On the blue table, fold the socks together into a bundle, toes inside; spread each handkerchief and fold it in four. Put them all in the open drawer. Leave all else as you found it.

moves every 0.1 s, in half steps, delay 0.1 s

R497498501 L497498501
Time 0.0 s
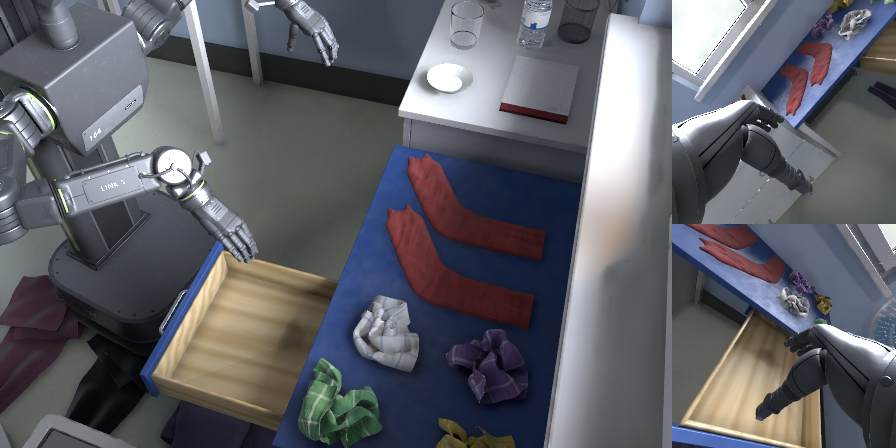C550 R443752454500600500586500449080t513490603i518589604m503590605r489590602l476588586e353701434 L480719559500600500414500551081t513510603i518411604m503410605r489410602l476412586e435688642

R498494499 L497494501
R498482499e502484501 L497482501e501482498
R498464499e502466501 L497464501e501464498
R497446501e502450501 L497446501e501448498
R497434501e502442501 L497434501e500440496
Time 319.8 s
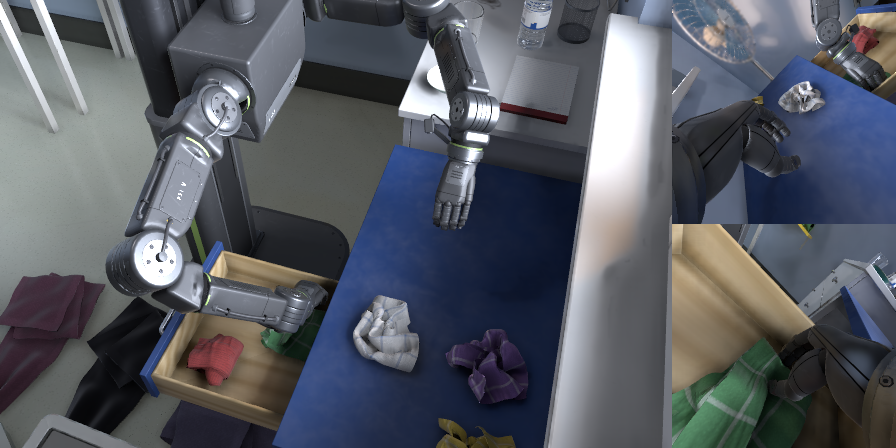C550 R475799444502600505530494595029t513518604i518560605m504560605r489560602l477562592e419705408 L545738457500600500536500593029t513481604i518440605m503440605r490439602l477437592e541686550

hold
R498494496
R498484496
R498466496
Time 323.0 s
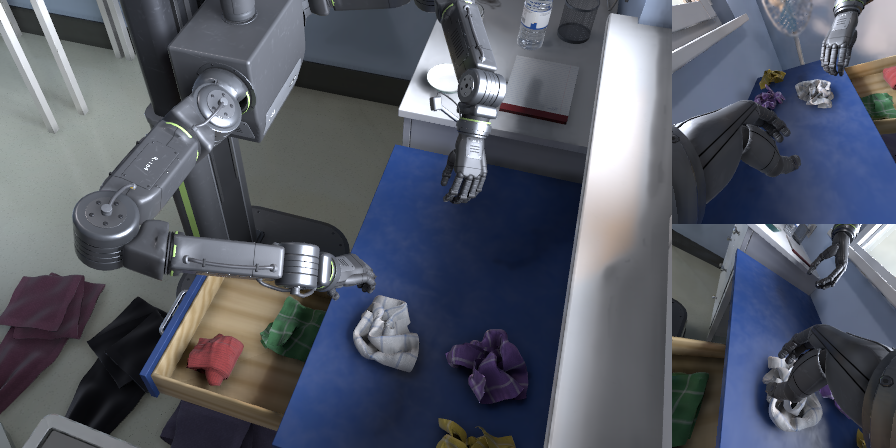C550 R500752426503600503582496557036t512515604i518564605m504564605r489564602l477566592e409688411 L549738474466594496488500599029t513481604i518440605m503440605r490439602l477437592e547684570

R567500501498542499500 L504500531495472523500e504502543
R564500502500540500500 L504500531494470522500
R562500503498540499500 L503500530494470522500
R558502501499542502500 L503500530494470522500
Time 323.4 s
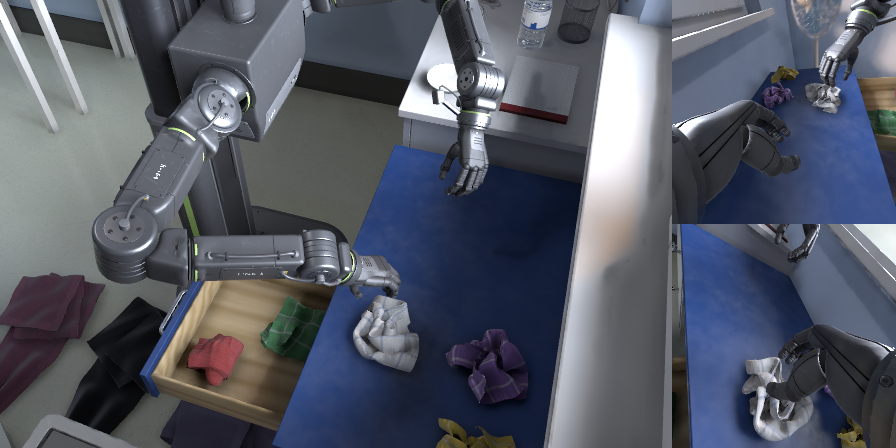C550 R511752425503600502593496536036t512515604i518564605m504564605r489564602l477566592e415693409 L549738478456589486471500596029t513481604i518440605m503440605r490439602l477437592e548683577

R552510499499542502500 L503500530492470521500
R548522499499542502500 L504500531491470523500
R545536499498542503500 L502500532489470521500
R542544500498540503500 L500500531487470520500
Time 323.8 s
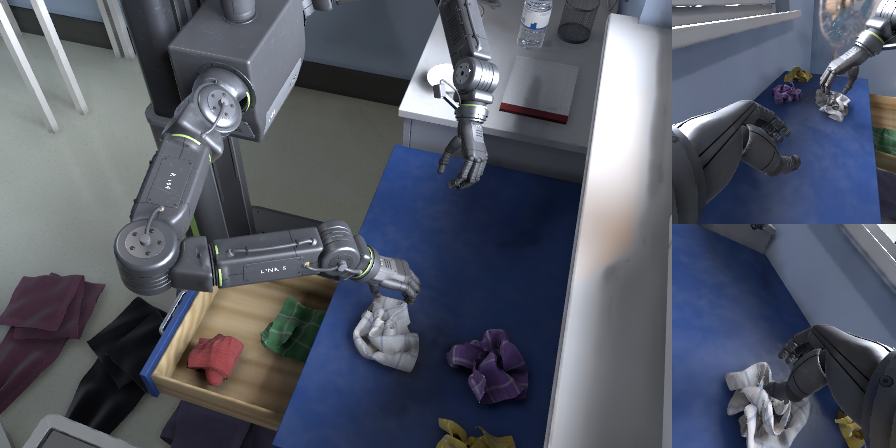C550 R520755425502600501599497513036t512515604i518564605m504564605r489564602l477566592e422700407 L550738482448582474455500589029t513481604i518440605m503440605r490439602l477437592e548683584

R533544499498534503500 L500500526490474517500
R523536500499526502500 L500500519492480514500
R512522503 L500500512
hold
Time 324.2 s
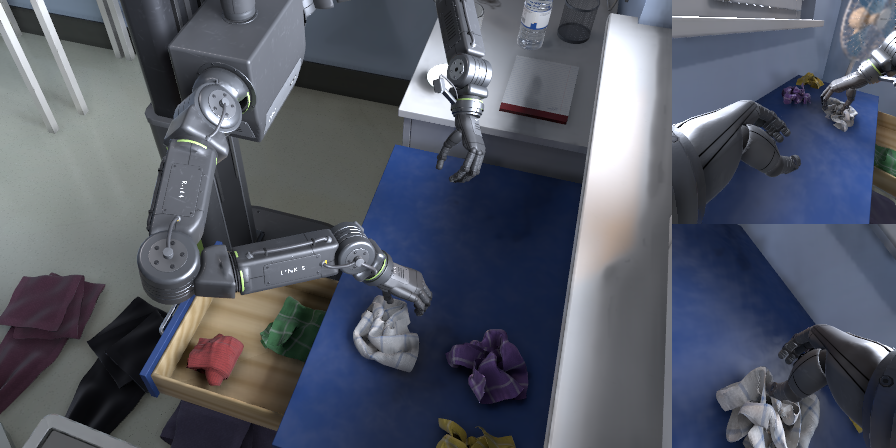C550 R525761424500600501600500495036t512515604i518564605m504564605r489564602l477566592e429706407 L550738486445575462443500582029t513481604i518440605m503440605r490439602l477437592e547683591

R501504503
R499500502
hold
hold
R497508501
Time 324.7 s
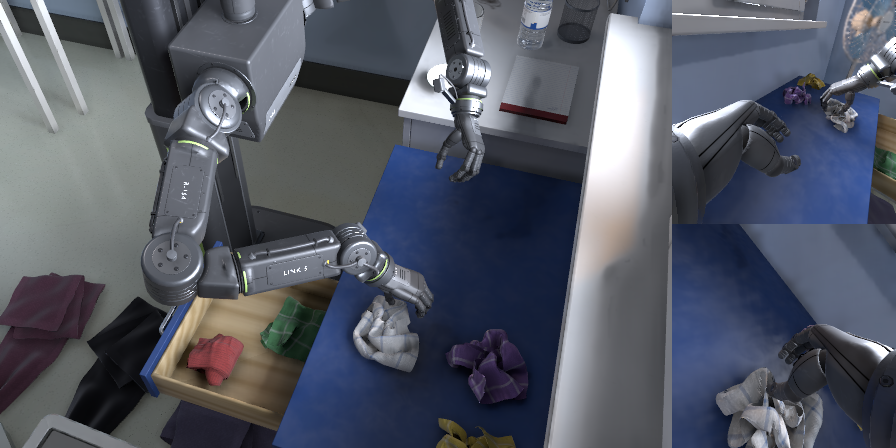C550 R525763425501600501600499493036t512515604i518564605m504564605r489564602l477566592e430708407 L550738486445574461442500581029t513481604i518440605m503440605r490439602l477437592e547683592

R497518501499502502500
R497532501
R497538501
R499536502497500501500
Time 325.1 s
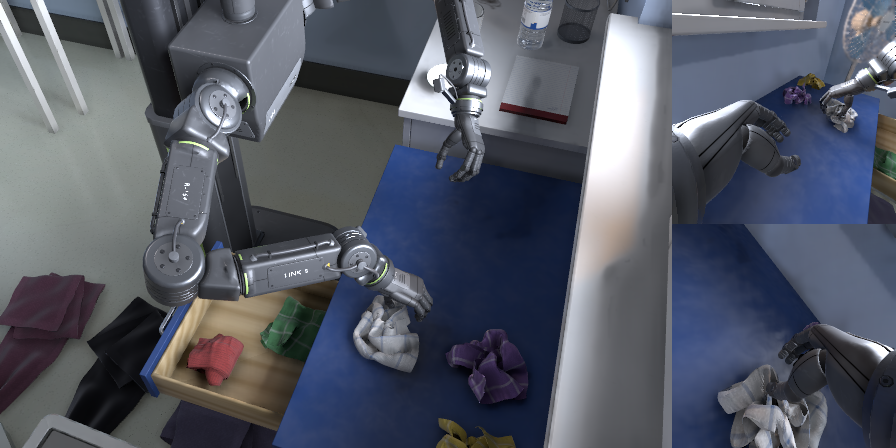C550 R525766424500600500600500492036t512515604i518564605m504564605r489564602l477566592e430709407 L550738486445574461442500581029t513481604i518440605m503440605r490439602l477437592e547683592

R496530502
hold
hold
R499500502
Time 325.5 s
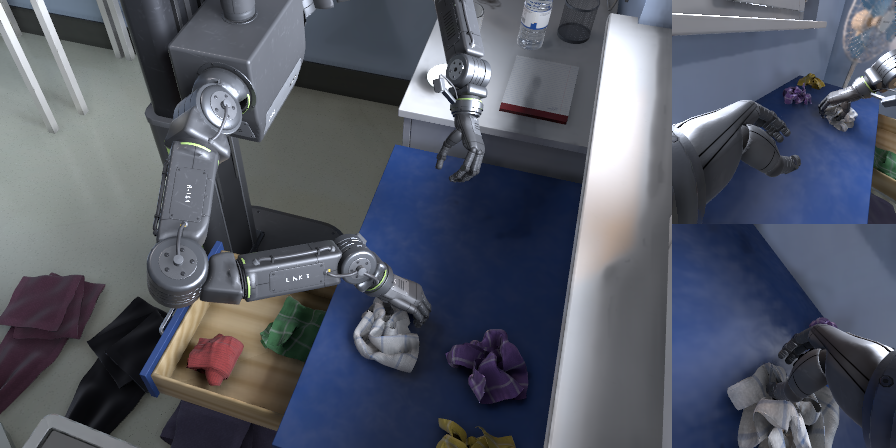C550 R525771424500600499600500492036t512515604i518564605m504564605r489564602l477566592e431711407 L550738486445574461442500581029t513481604i518440605m503440605r490439602l477437592e547683592

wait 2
Rt500506500i500496500m500495500r500495500l500494500
hold
Ri500496500l500494500
Rt500504500i500496500m500495500r500496500l500495500
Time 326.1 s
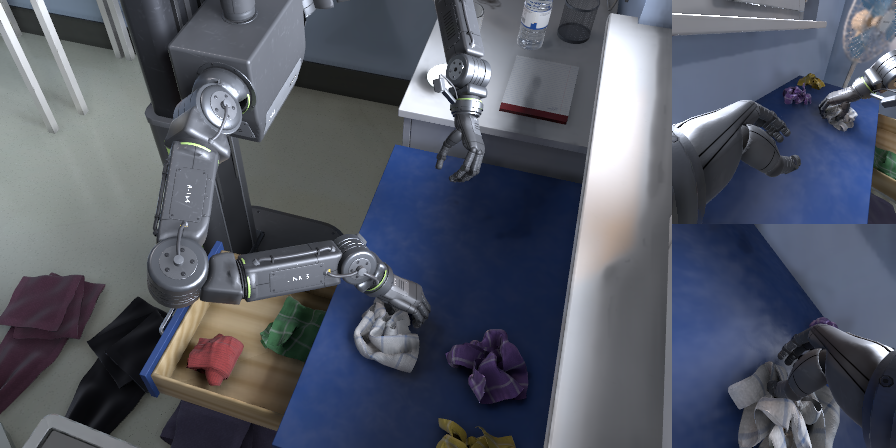C550 R525771424500600499600500492029t513519604i518561605m504561605r489561602l477562592e431711407 L550738486445574461442500582029t513481604i518440605m503440605r490439602l477437592e547683592

Rt500504500i500496500m500495500r500496500l500495500
Ri500496500r500496500l500495500
Rt500504500i500496500m500495500r500496500l500495500
Rt500504500i500496500m500495500r500496500l500495500
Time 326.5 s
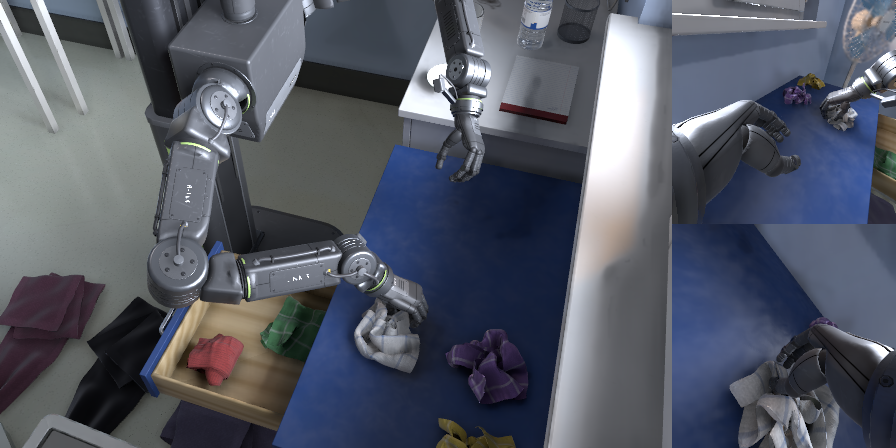C550 R525771424500600499600500492020t513523604i518557605m504556605r489556602l476556592e431711407 L550738486445574461442500582029t513481604i518440605m503440605r490439602l477437592e547683592

Rt500504500i500496500r500496500l500495500
Rt500504500i500496500m500495500r500496500l501495500
Rt500504500i500496500m500495500r500496500l501495500
Rt500504500i500496500m500495500r500496500l500495500
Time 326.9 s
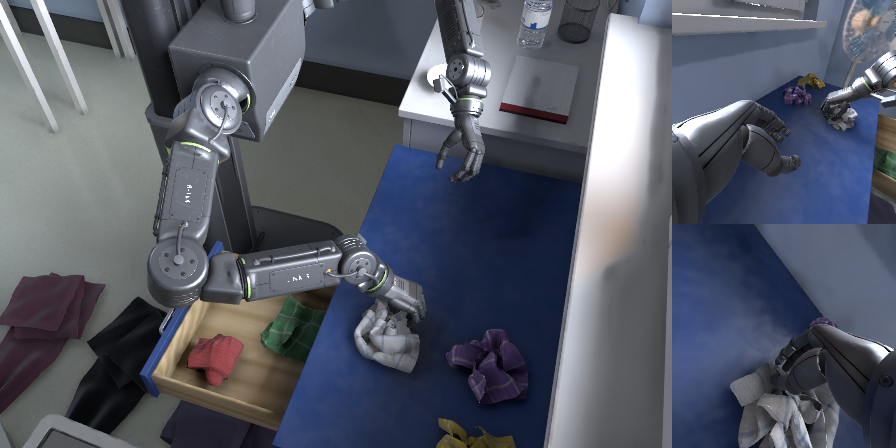C550 R525771424500600499600500492011t513527604i518552605m504550605r489552602l476550592e431711407 L550738486445574461442500582029t513481604i518440605m503440605r490439602l477437592e547683592

Rt500504500i500496500m500495500r500495500l500495500
Rt500505500i500496500m500495500r500495500l500495500
Rt500505500i500496500m500495500r500495500l500495500
Rt500505500i500495500m500495500r500495500
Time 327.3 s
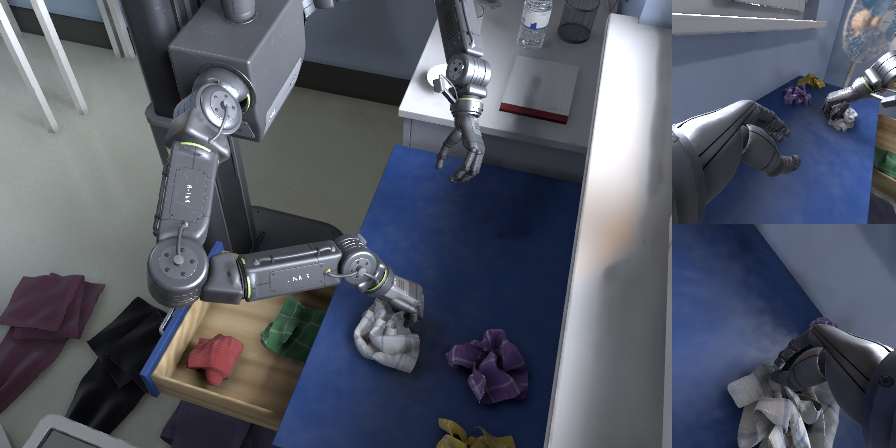C550 R525771424500600499600500492001t513532605i518547605m504544605r489546602l477544592e431711407 L550738486445574461442500581029t513481604i518440605m503440605r490439602l477437592e547683592

Rt500506500i500495500m500494500r500495500
Rt500508499i499494499m500495499r500495500
Rt500504499i499493498
R499500502t500511497i499494498m500495497
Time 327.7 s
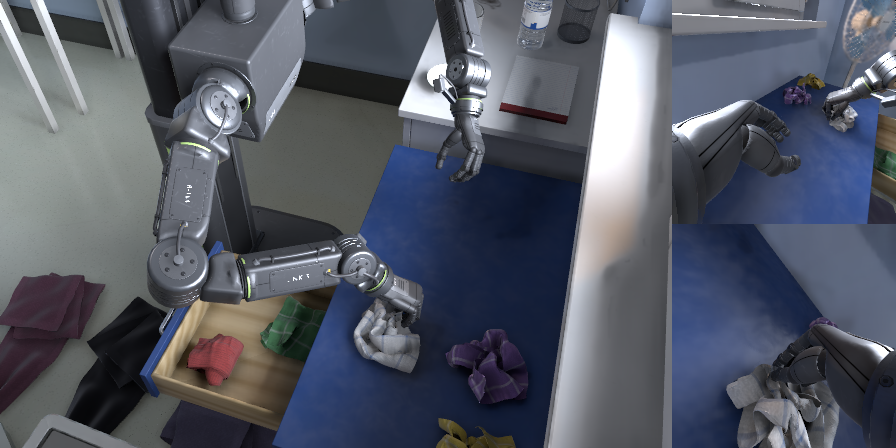C550 R525771424500600499600500492000t513532606i518545606m503542607r489540602l476540592e431711407 L550738486445574461442500582029t513481604i518440605m503440605r490439602l477437592e547683592

Rt501518494i499491497m501493496
Rt502525490i499488495m501492495
hold
Ri498488495m501491495
hold
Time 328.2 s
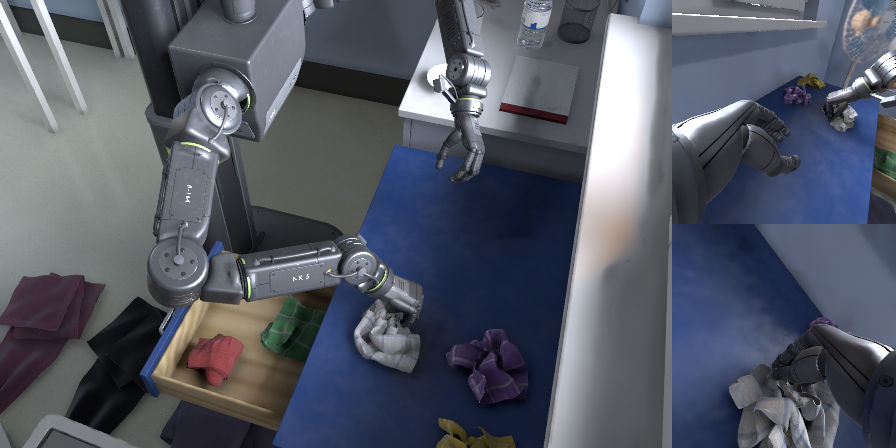C550 R525771424500600499600500492000t513534606i520543606m502542607r489539602l476540592e431711407 L550738486445574461442500582029t513481604i518440605m503440605r490439602l477437592e547683592

hold
hold
R499478502 L499498502499498502500
R501454503 L499498502495498504500
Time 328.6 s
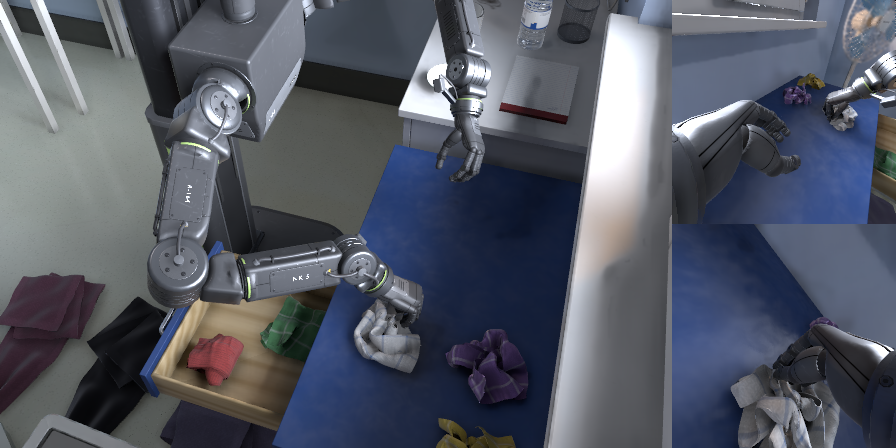C550 R525771424500600499600500492000t511535605i518544606m502543607r489539602l476540592e431711407 L550738486445574461442500581029t513481604i518440605m503440605r490439602l477437592e547683592

R502424501501500498500 L499498502493498507500
R502404504502500497500 L498498503491498511500
R504390505501500494500 L496498502489498514500
R503384507501500494500 L497498501488498516500
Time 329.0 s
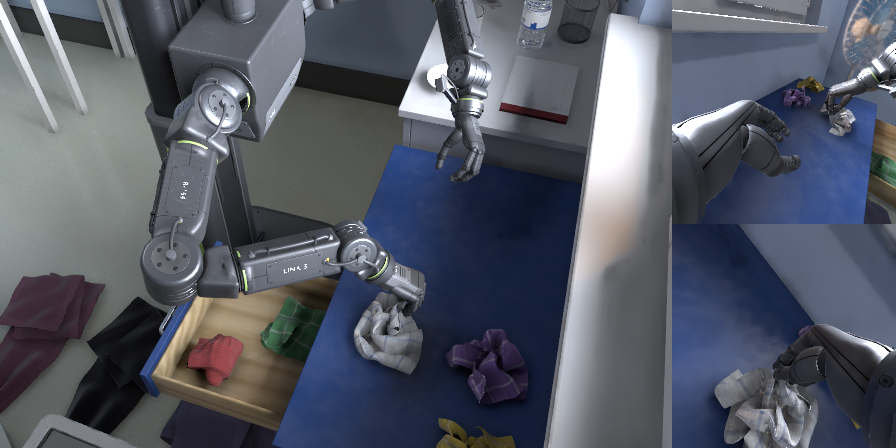C550 R526759424501600500600499492000t511535605i518544606m502543607r489539602l476540592e430708407 L550738486442570458441500581029t513481604i518440605m503440605r490439602l477437592e547686593

R502382508501498491500 L497498501488496516500
R504384509501498487500 L497498501485496517500
R503384514498498480500 L497498501485496517500
R504386517500498474500 L496496502484494518500
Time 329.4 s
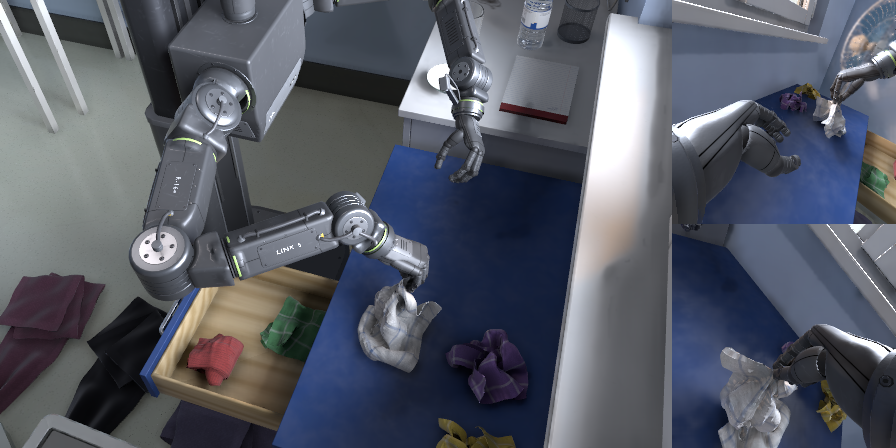C550 R526740425507600500600493493000t511535605i518544606m502543607r489539602l476540592e428703406 L549738485437561452440500580029t513481604i518440605m503440605r490439602l477437592e547693596

R504388521498496468500 L497496501485494521500
R504392521499496464500 L496496500483494520500
R502396523497496463500 L494498499484496518500
R502400523498496461500 L496498500484496518500
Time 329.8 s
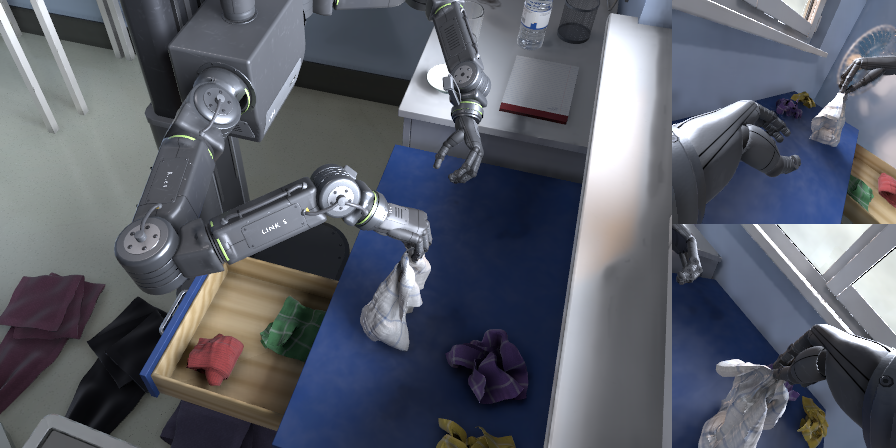C550 R528722428524597499597476495000t511535605i518543606m502542607r489539602l476540592e425698407 L549737485432550445437500578029t513481604i518440605m503440605r490439602l477437592e547701598

R502402523498496461500 L496498500484496518500
R502400523498496461500 L496498500484494518500e488556509
R501398524500496462500 L496496500485494517500
R501394524500496462500 L496496500485496517500e485556505
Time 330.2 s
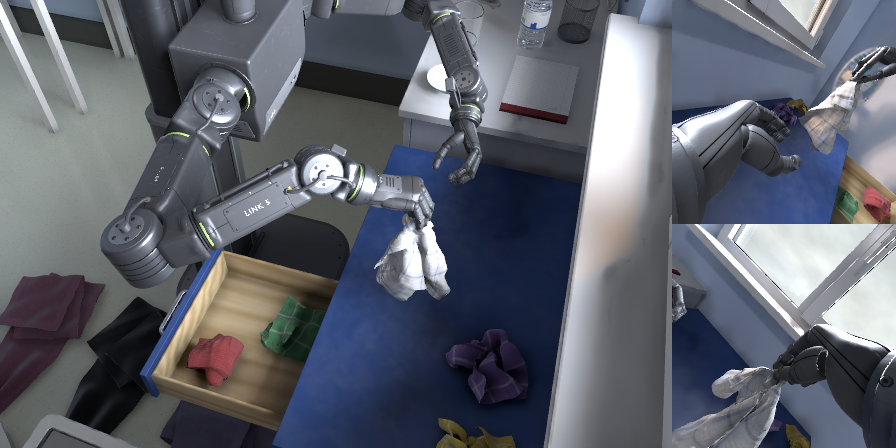C550 R529705432545590498589455497000t511535605i518543606m502542607r489539602l476540592e421695407 L548736484429537440435500576029t513481604i518440605m503440605r490439602l477437592e545709600

R503394525500496462500 L496496500486496515500
R504394524501496461500 L494498499486496515500e483556501
R502398523501496461500 L494496499486496515500
R501402524501496461500 L496496500487496513500
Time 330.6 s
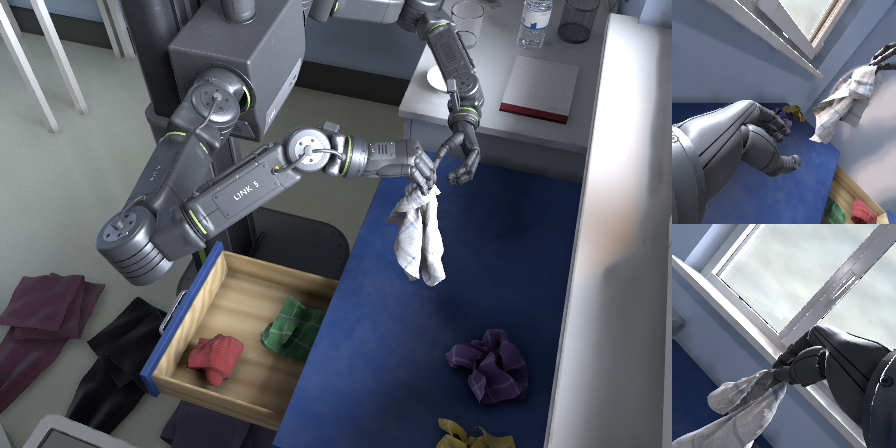C550 R531688435563578500578437499000t511535605i518543606m502542607r489539602l476540592e420693407 L548735484428527436433500575029t513481604i518440605m503440605r490439602l477437592e543718601

R501418522499496467500 L496496500490496513500
R501436517500496474500 L497498501492498509500
R501462510
hold
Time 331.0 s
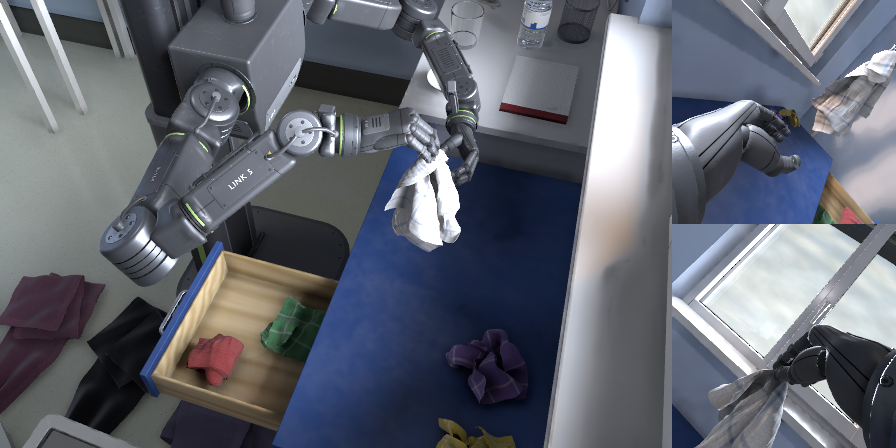C550 R531674438575566501566425500000t511535605i518543606m502542607r489539602l476540592e421693407 L547735483428518433432500574029t513481604i518440605m503440605r490439602l477437592e541723601

hold
hold
hold
hold
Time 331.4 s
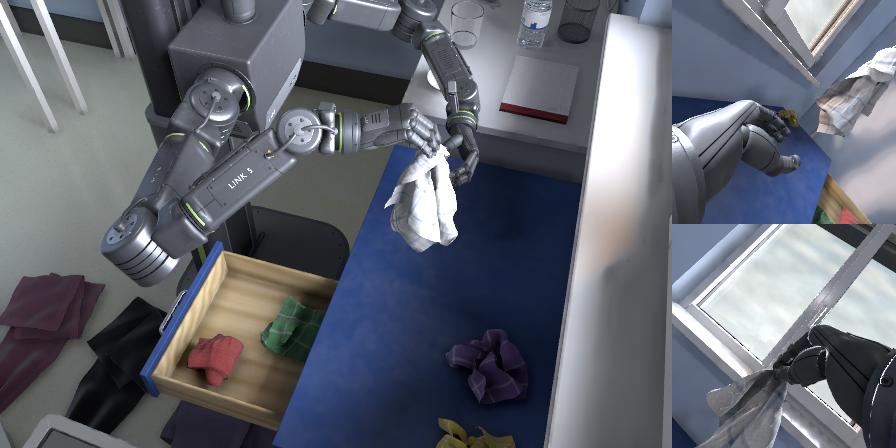C550 R532673439576564501564424501000t511535605i518543606m502542607r489539602l476540592e422693407 L547735483428517433432500574029t513481604i518440605m503440605r490439602l477437592e540724601

hold
R498500503
hold
hold
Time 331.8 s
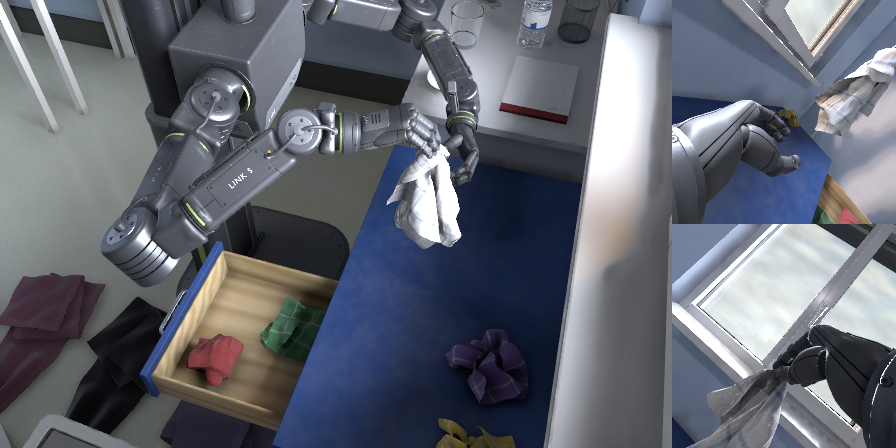C550 R532673439576564501564424501000t511535605i518543606m502542607r489539602l476540592e421693407 L547735483428517433432500574029t513481604i518440605m503440605r490439602l477437592e540724601

hold
hold
hold
hold
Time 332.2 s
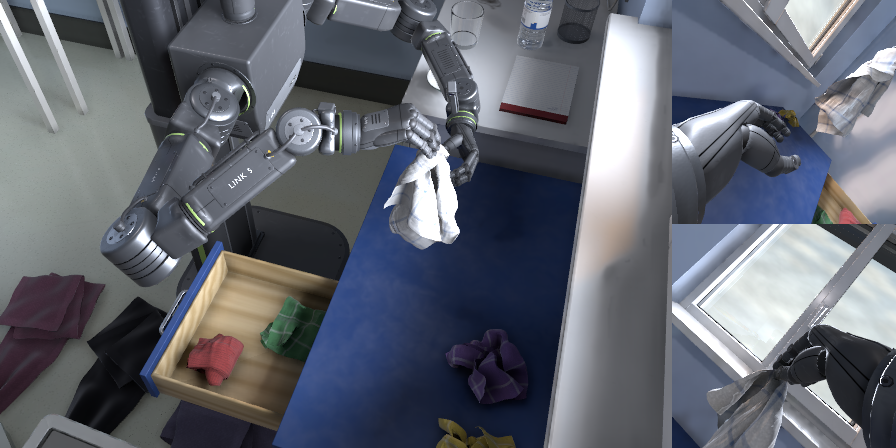C550 R532673439576564501564424501000t511535605i518543606m502542607r489539602l476540592e421693407 L547735483428517433432500574029t513481604i518440605m503440605r490439602l477437592e540724601

hold
hold
hold
hold
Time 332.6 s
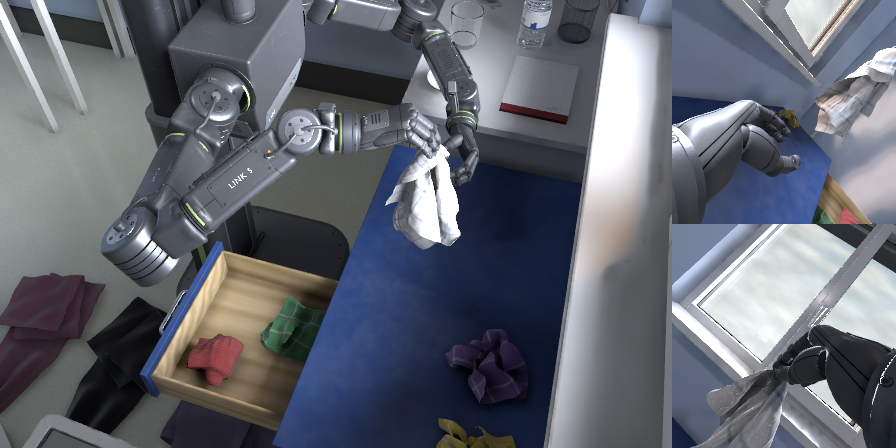C550 R532673439576564501564424501000t511535605i518543606m502542607r489539602l476540592e421693407 L547735483428517433432500574029t513481604i518440605m503440605r490439602l477437592e540724601

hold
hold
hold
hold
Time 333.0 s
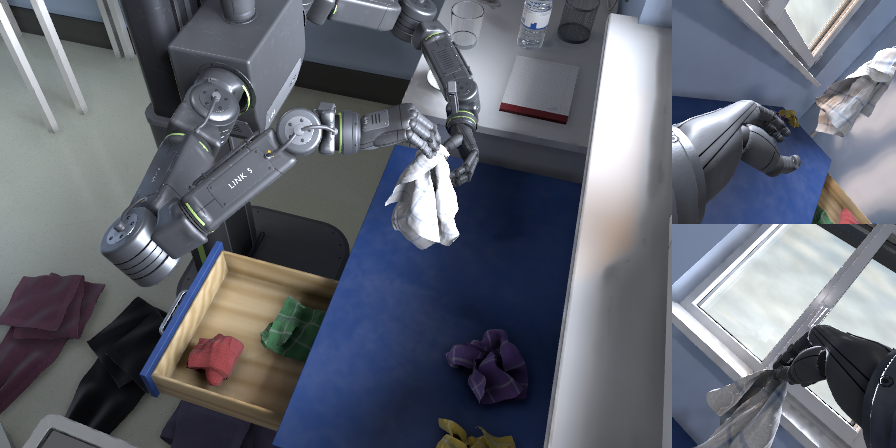C550 R532673439576564501564424501000t511535605i518543606m502542607r489539602l476540592e421693407 L547735483428517433432500574029t513481604i518440605m503440605r490439602l477437592e540724601

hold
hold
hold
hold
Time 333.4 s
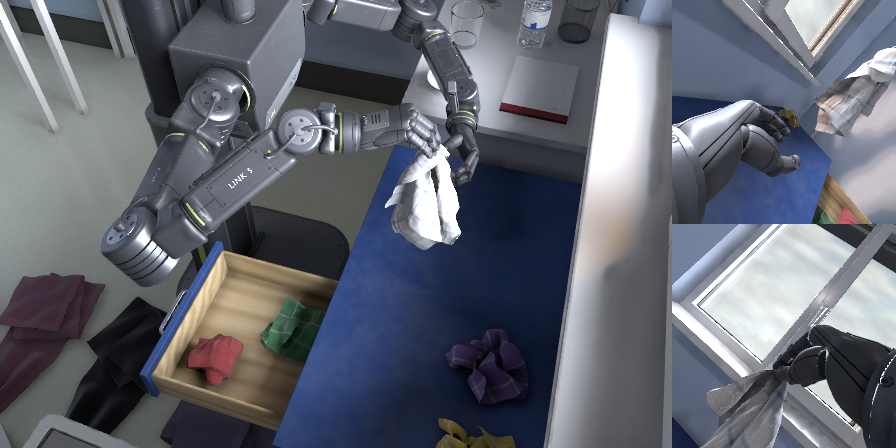C550 R532673439576564501564424501000t511535605i518543606m502542607r489539602l476540592e421693407 L547735483428517433432500574029t513481604i518440605m503440605r490439602l477437592e540724601

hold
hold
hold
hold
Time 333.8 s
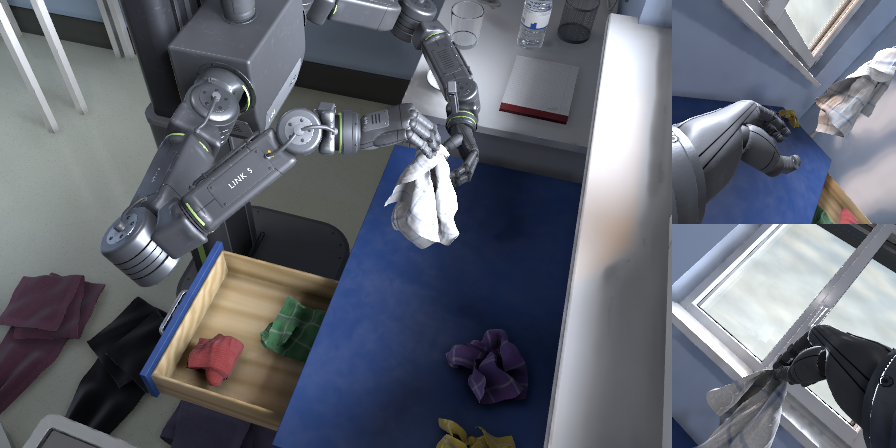C550 R532673439576564501564424501000t511535605i518543606m502542607r489539602l476540592e421693407 L547735483428517433432500574029t513481604i518440605m503440605r490439602l477437592e540724601

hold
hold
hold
R501498503500504500500 L498498496497494501500t500506500i500495500m500495500r500495500l500495500
R504498505500508500500e520506498 L496498491497488501500t500508500i500493500m500493500r500493500l500494500
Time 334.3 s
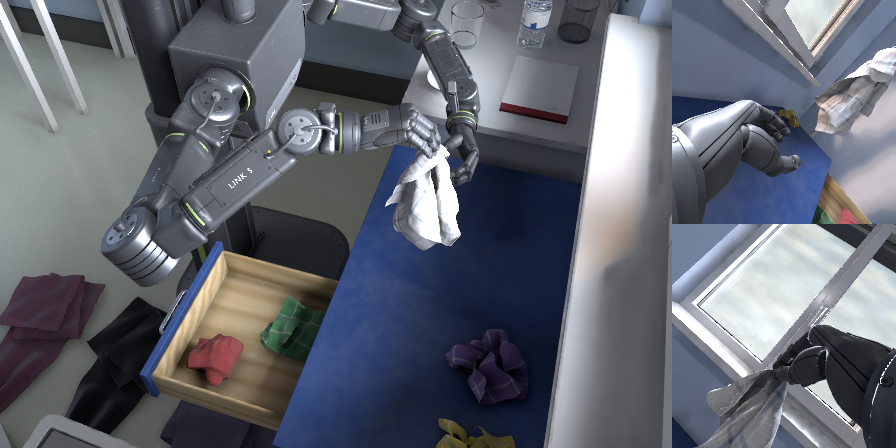C550 R532673439576564501564424501000t511535605i518543606m502542607r489539602l476540592e421693407 L547735483428517433432500574029t513481604i518440605m503440605r490439602l477437592e540724601

R509496508498514499500e535510493 L493496484493480503500l500494500
R513494510498518499500e546510493 L493496481492474505500m500496500e498504499
R513494510498522499500 L492496479491470504500e499506497
R514494511500522500500 L491496476491470504500
